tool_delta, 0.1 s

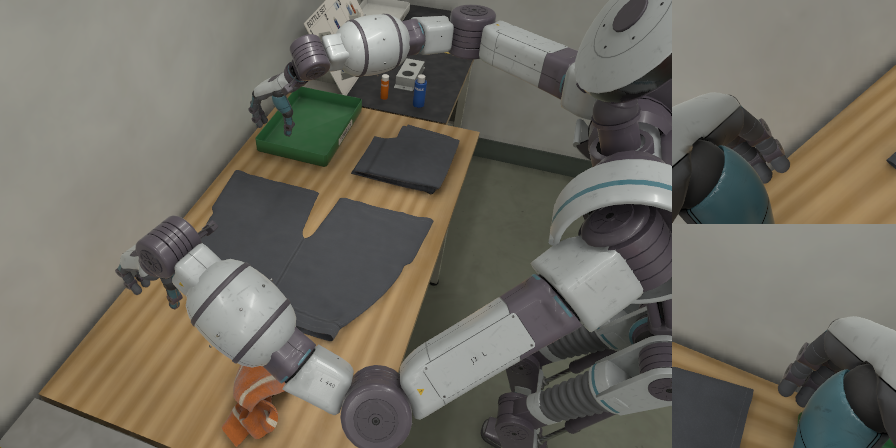R -172 895 1303, 1 100 0, -85 1 53, 69, tips 22 13 153, 30 102 155, 6 103 155. L -373 927 748, -1 100 0, 84 1 -54, 69, tips 22 -13 153, 30 -102 155, 6 -103 154. Base. Camera 1136, 0 70 71, 100 0 0

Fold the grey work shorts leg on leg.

R502515519499501497493t500502500i500498500m500499500 L524495515500500496488t500487499i500508499m500504499 B500500500
